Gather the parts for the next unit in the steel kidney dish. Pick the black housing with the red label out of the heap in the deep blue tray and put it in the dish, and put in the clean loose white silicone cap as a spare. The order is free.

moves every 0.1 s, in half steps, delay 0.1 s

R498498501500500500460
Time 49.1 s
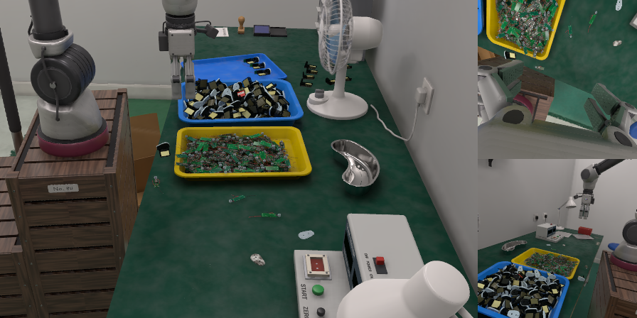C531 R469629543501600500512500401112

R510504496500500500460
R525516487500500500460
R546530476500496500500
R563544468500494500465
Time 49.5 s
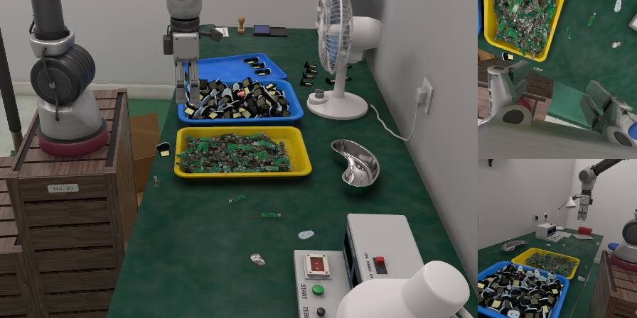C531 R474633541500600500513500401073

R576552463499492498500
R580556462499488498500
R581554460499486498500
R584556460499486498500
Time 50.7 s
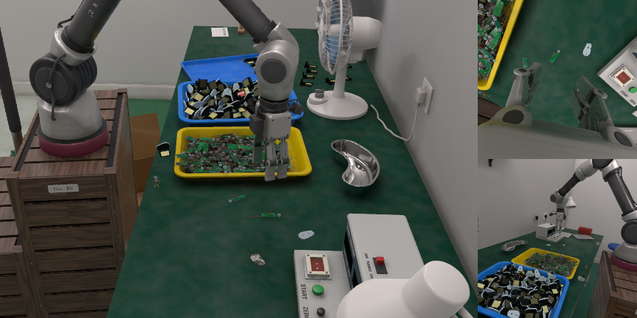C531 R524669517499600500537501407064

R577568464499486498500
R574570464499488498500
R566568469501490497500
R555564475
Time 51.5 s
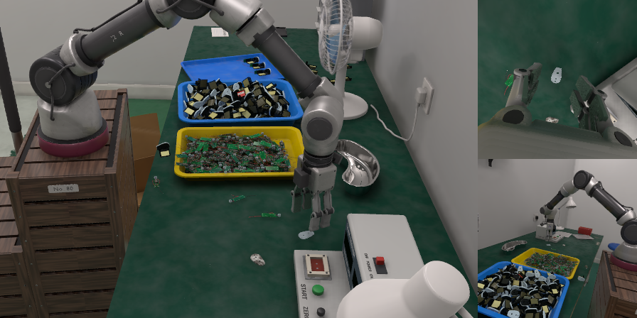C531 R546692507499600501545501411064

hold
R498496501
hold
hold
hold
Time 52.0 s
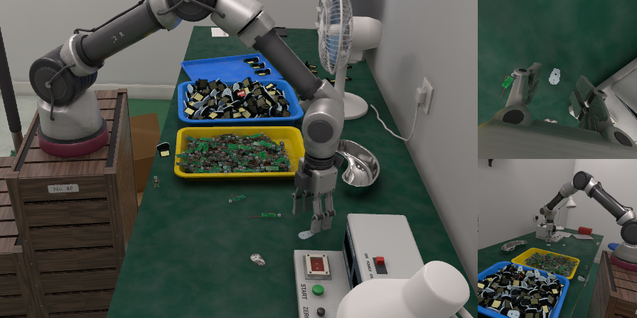C531 R546692507500600501545501411064

hold
hold
R498492504
hold
R497492502
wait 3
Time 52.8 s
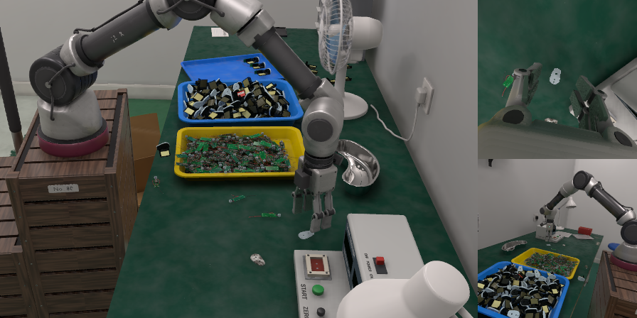C531 R546692507500600501545501411064

R495518503497498499478
R493538504497494499500
R493550507
R495544503500496500500
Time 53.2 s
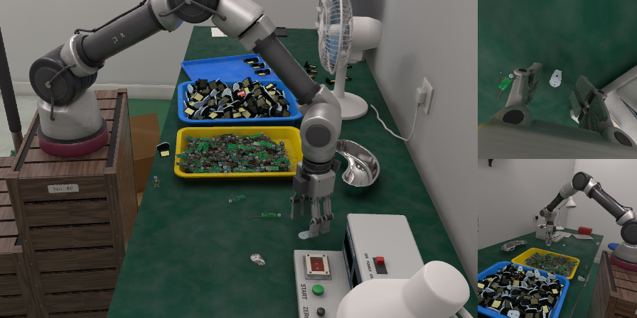C531 R545698507500600500547500412064

R497534502
R497522502
R497510502
hold
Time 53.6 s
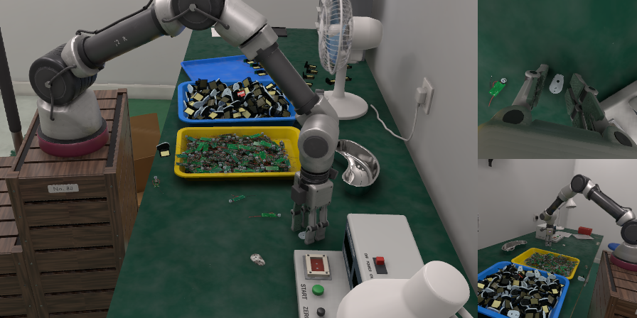C531 R545702507500600500548500412043

hold
R497506502
R498502501500500500490
R499500503500500500490
R498500504498500501490
R498500504
R498500504500500500500
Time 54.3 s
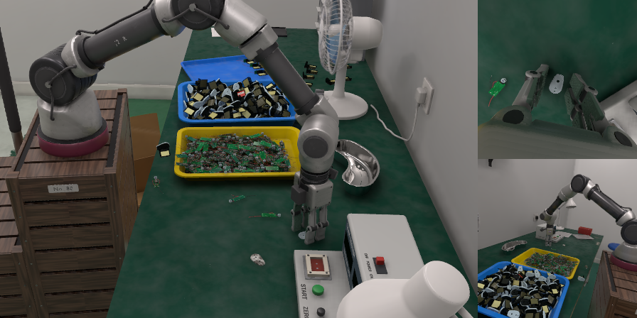C531 R545702507500600500548499412040

R498500501500500500474
hold
hold
R498496501
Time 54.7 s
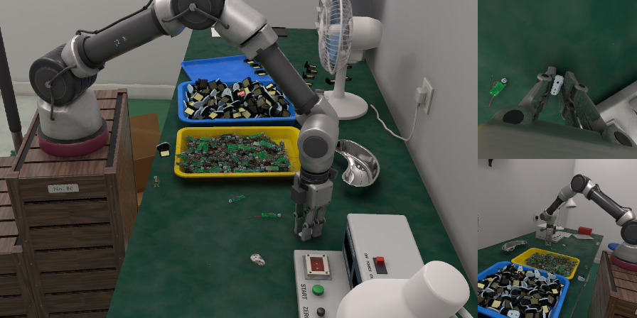C531 R545702507500600500548500412008

R498482501
R498464501
R498448501
R498444501
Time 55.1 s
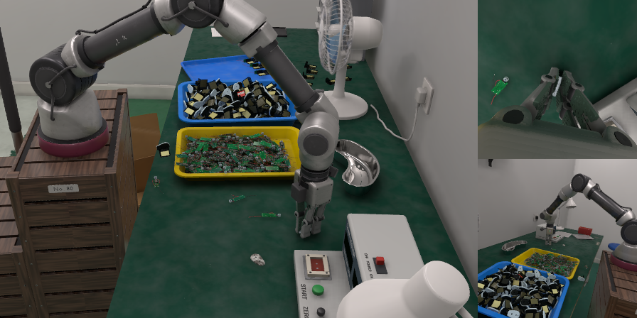C531 R545698507500600500548500412008

R498452501
R498464501
hold
hold
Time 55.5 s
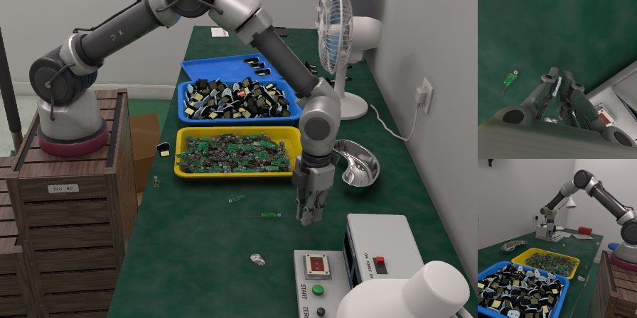C531 R545690507500600500548500412008

hold
R498496501
hold
R504486510
R509470523500496500500
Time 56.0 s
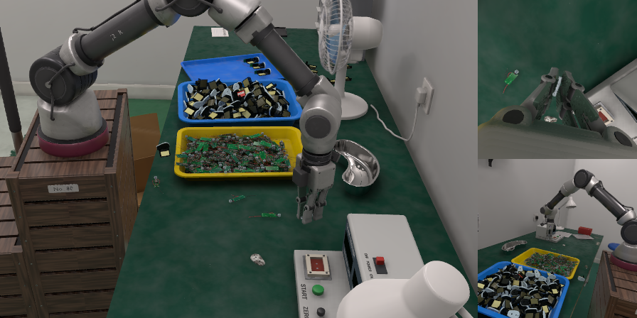C531 R545690508500600500548500412008

R520456540500488500500
R528450553500476500500
R533456562500468500500
R533466562500464500500
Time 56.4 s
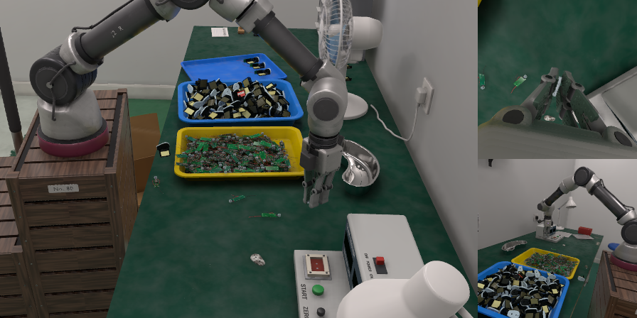C531 R550681517500600500560500420008

R533478562500462500500
R534484563500462500500
R534490563502462499500
R534494563502462499500
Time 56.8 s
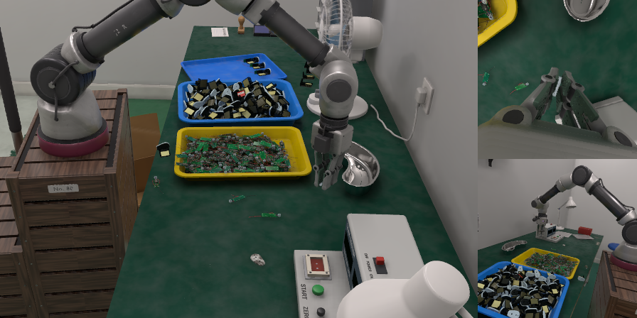C531 R557679530500600500579500439008

R533494564502462499500
R533496564500462500500
R533496564500462500500
R535498565500462500500
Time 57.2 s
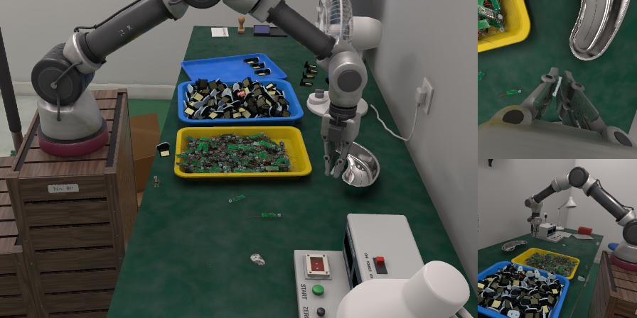C531 R564678542500600500592500462008

R534496563502462499500
R533498564502462499500
R534496563502462499500
R534498563500462500500
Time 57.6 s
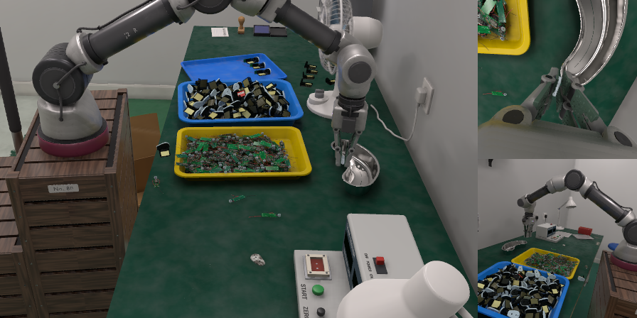C531 R572678555500600500599500488008

R534498563500462500500
R533498564500462500500
R535498565502462499500
R535504565502462499500
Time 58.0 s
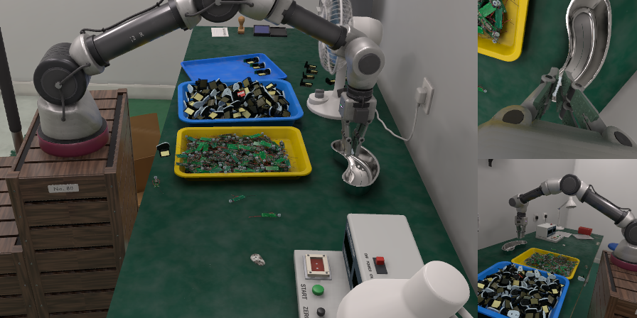C531 R579678568500600500599500515008

R535512565502466499500
R535520568500472500500
R531526558499482498500
R521526541
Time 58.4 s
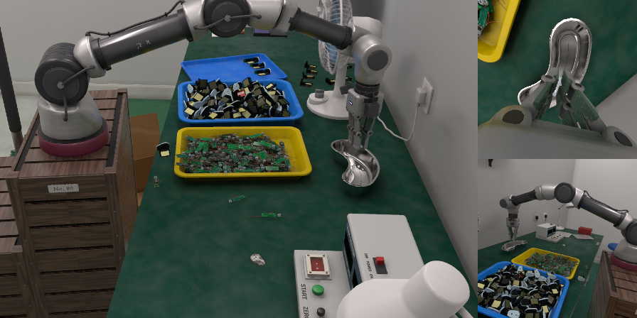C531 R586683581499600499594501534008

R511518521
R504506507502500499500
hold
hold
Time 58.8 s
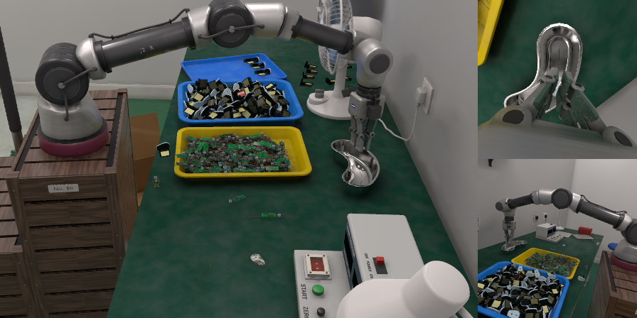C531 R588685584500600500594500535008

R498496501
hold
R498496501
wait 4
R497496499
hold
hold
hold
R494520501
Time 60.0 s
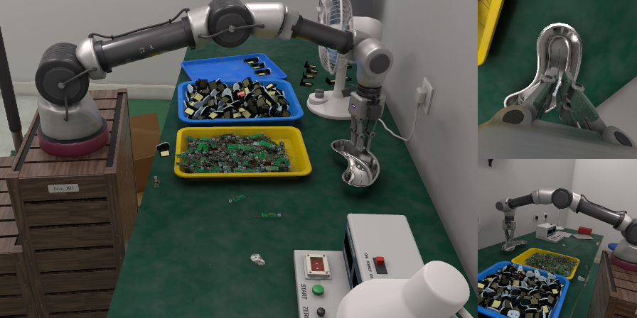C531 R588685584500600500594500535008

R492546502
R490562504500498500500
R495558503
R497544502
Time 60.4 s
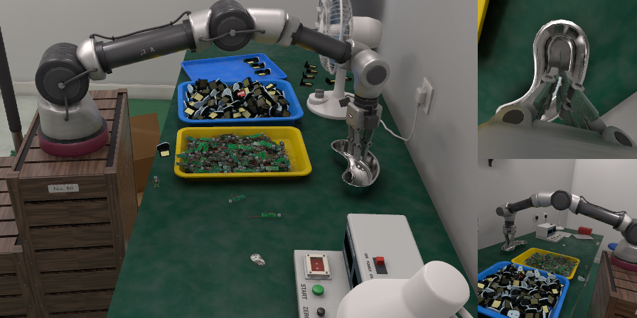C531 R587696584500600500593500536008

R498530501500500500518
R497512499
hold
hold
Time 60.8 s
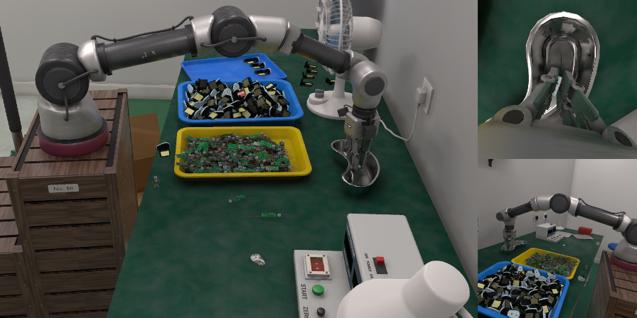C531 R587701584500600500593500536025

R498496501
hold
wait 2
R498474501
R498448501
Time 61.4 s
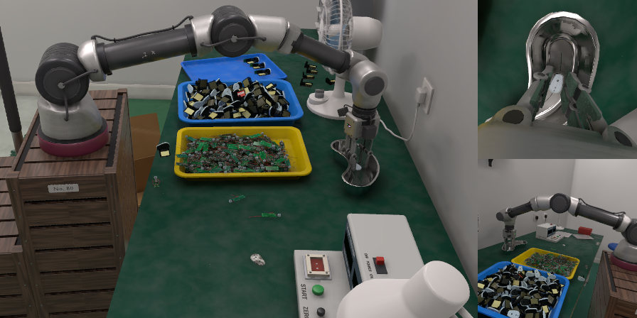C531 R587701584500600500593500536026

R495416503
R489404509
R475398525
R457406541
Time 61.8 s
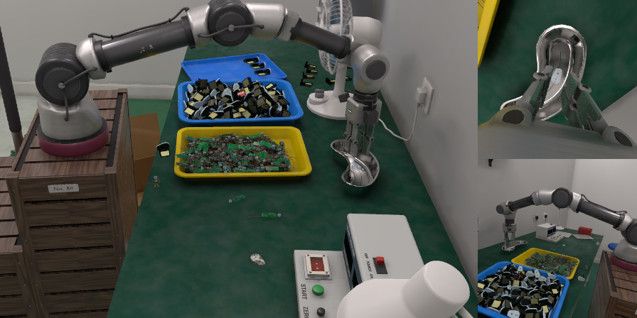C531 R586684585500600500593500536026

R442416555500498500500
R435422559
R431430564500498500500
R429438565
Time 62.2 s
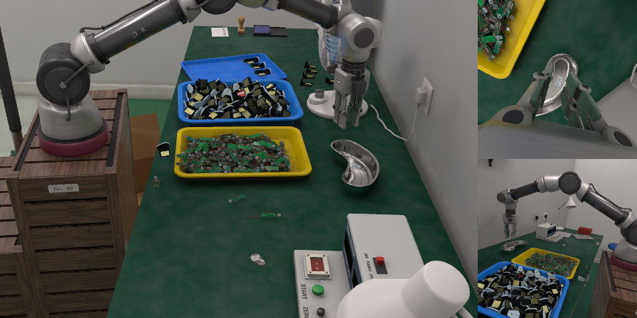C531 R574669596501600500593499536026

R425448569499498503500
R423458573499496503500
R420468575
R418476576
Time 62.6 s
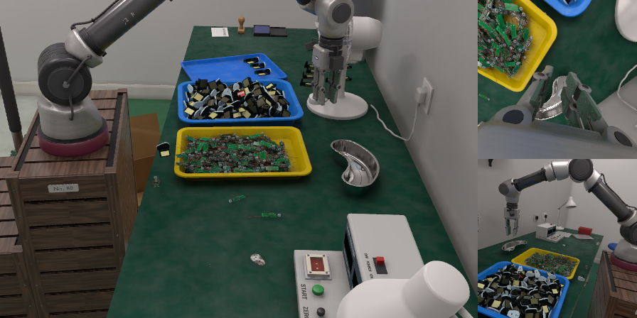C531 R560659610500600500592500538026

R416484577500498500500
R416488577
R418494576501498502500
R417498575501498502500
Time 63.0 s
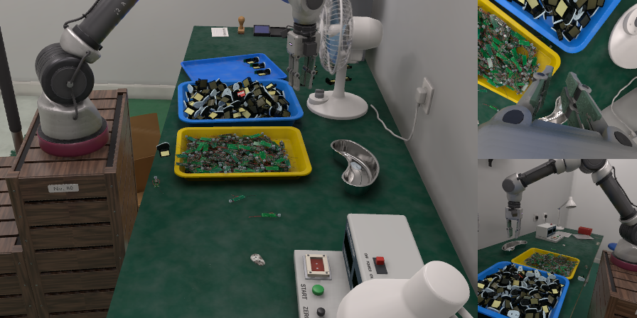C531 R543657626501600499592500539026

R418500576
R416500577500498500500
R416500577
R415500576501498502500
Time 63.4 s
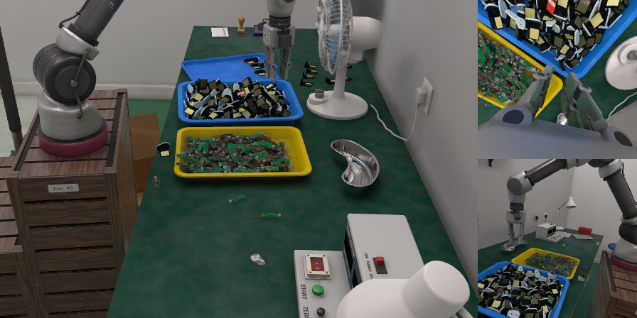C531 R526658641501600499591500541026

R418498576
R420500575501498502500
R424500568
R435498559502498499500
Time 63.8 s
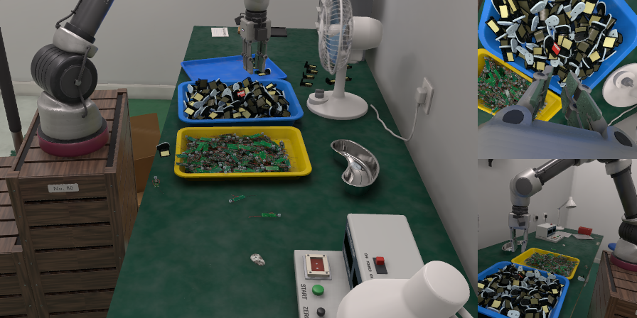C531 R510658657500600499591500542026

R452498544
R467498530
R482498513501500502500
hold
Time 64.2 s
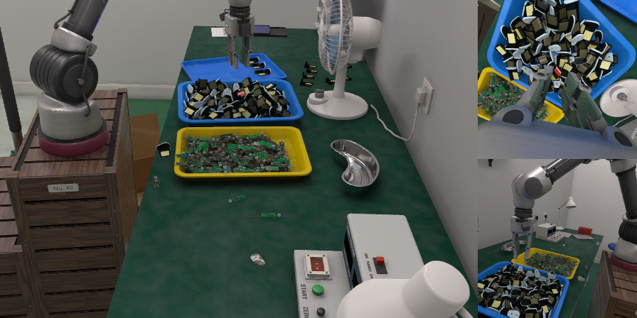C531 R501659665501600500591499542026

hold
hold
hold
hold
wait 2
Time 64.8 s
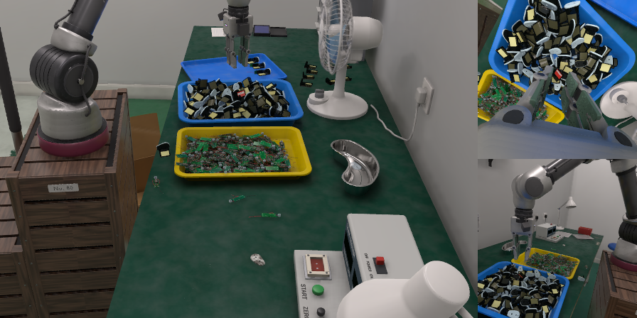C531 R501659665500600500591500542026

hold
R489506497506508494492
R478516499512516488500
R471520499516524483500
R475518501519526481500
R477516500518528480500
